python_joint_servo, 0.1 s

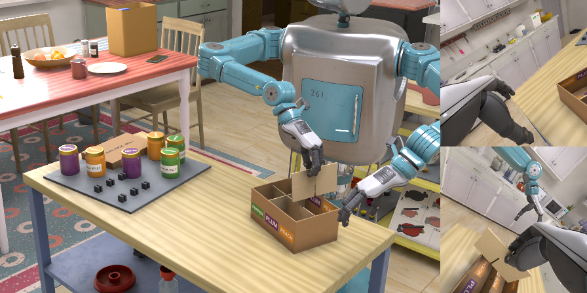R joints 99 16 -97 90 79 -42 24, 514 79 189, 0 13 -99, 55 83 10, 0, tips 16 40 124, 21 54 125, 5 52 124. L joints 87 44 -81 66 106 -47 -13, 647 244 172, -3 -27 -96, -87 47 -11, 84, tips 15 3 124, 21 -96 125, 4 -96 125. Torso joints 301. Base. Camera 1831 510 854, -81 -43 -40, -47 88 1
right.servo_j([1.721, 0.285, -1.691, 1.572, 1.373, -0.726, 0.424])
right.gripper.move(0.000)
right.move_thumb(0.016, 0.040, 0.124)
right.move_index(0.021, 0.054, 0.125)
right.move_middle(0.005, 0.052, 0.124)
left.servo_j([1.514, 0.775, -1.422, 1.148, 1.841, -0.828, -0.225])
left.gripper.move(0.084)
left.move_thumb(0.015, 0.003, 0.124)
left.move_index(0.021, -0.096, 0.125)
left.move_middle(0.004, -0.096, 0.125)
torso.move(0.301)
base.move(0.000, 0.000, 0.000)

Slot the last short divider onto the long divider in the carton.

right.servo_j([1.722, 0.283, -1.690, 1.562, 1.386, -0.730, 0.398])
right.move_thumb(0.018, 0.049, 0.121)
right.move_index(0.020, 0.048, 0.123)
right.move_middle(0.005, 0.049, 0.123)
left.gripper.move(0.083)
left.move_middle(0.005, -0.096, 0.125)
